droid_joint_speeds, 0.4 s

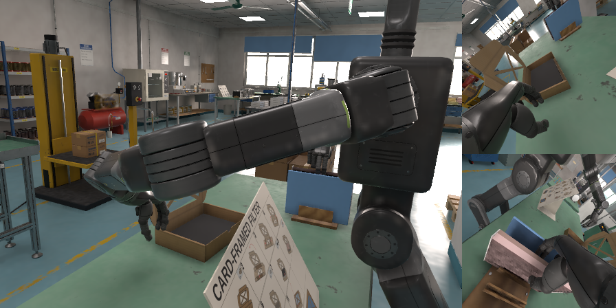R joints 70 110 -99 122 123 -62 -98, 169 -390 163, -1 1 -100, -1 100 1, 44, tips 15 17 124, 24 77 125, 6 76 125, -10 40 66, -21 39 59. L joints 71 44 -91 72 126 -58 -76, 485 186 115, -6 -11 -99, -6 99 -11, 35, tips 15 -22 124, 24 -72 126, 6 -72 125, -10 -40 66, -21 -39 59. Torso joints 388. Base. Camera 8 803 502, 40 -89 -23, -91 -41 4

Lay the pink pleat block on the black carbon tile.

[0.00, 0.00, 0.00, 0.00, 0.00, 0.00, 0.00, 0.65, 0.000, 0.014, 0.000, 0.000, -0.010, 0.000, 0.000, -0.015, 0.000, 0.000, 0.000, 0.000, 0.000, 0.000, 0.000, 0.00, 0.00, 0.00, 0.00, 0.00, 0.00, 0.00, 0.63, 0.000, 0.000, 0.000, 0.000, 0.000, 0.000, 0.000, 0.000, 0.000, 0.000, 0.000, 0.000, 0.000, 0.000, 0.000, 0.000, 0.000, 0.000, 0.000]
